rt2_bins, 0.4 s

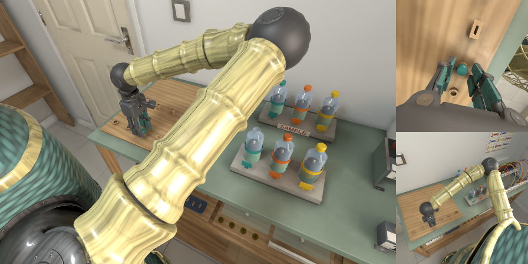R 479 144 41, 1 -1 -100, -99 -15 0, 38. Camera 120 -429 627, 56 45 -70, 59 -81 -5

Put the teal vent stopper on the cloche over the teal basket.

0 128 128 128 128 128 128 217
